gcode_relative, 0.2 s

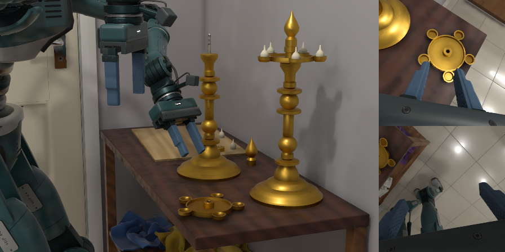R 301 -389 1020, 1 0 -100, -33 -94 0, 110. L 434 -111 841, 37 -52 -77, -81 -59 2, 38. Base. Camera 341 -1462 1199, 6 97 -22, 100 -7 0

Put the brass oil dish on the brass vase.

T2 G91 G1 X3.0 Y-18.4 Z-19.8 A0.2 B-0.2 C-3.5 S38.4
